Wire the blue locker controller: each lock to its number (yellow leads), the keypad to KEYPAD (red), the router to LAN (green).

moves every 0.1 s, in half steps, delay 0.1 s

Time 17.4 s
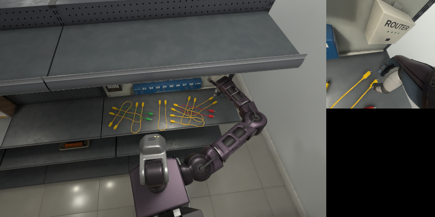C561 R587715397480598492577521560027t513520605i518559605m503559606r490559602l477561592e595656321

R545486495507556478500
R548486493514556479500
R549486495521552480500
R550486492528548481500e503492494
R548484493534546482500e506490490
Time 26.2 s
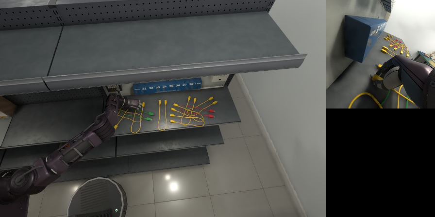C561 R454731391509594532600492496010t513528605i518551605m503550606r490549602l476547592e431663316

Rt502518493r499499501
Ri499489496m500493497
Rt501517494
Rr500498500
hold
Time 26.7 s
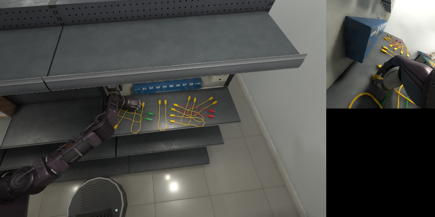C561 R454731391509594532600492496009t513529604i517551605m503550605r489548603l477546592e431663316

hold
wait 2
R497500499
R497494499
R497484499
R497474495500498500500t500511496i500493498m501496498r500498499
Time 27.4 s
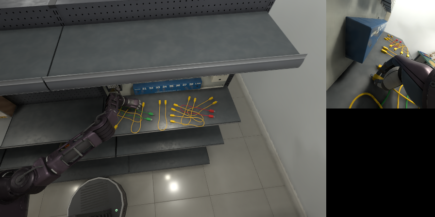C561 R454731391508594532600493496009t513529604i517551605m503550605r489546603l477546592e431663316

R494470480501490502500
R493474461502482504500
R490486438503468505500
R484496422504456507500t500512496i500492498m500495499
R480500414505448506500t501514495i500491497m500495498
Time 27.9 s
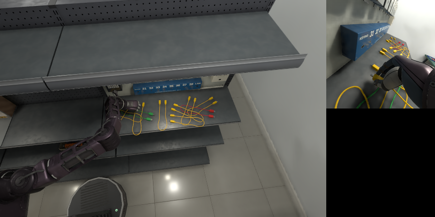C561 R452726383500594534599495512009t513529604i518551605m503550605r489545602l477546592e440662305

R474500412505446504500t501516494i499490497m500494498
R471500414503446501500t501517494r501498499
R466500418501446497500m501494498
R465500424500446496500
R464502431499448494500t502518493
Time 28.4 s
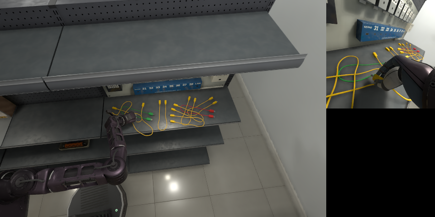C561 R445726361484593532583495555009t513529604i517551606m503550606r490545602l477546592e451668274

R467510445499456494500
R473520462499466494500
R485524481498482496500t501515495i500491497r500499500l500499500
R493524495t501512496i500492497m500495498
R498518501
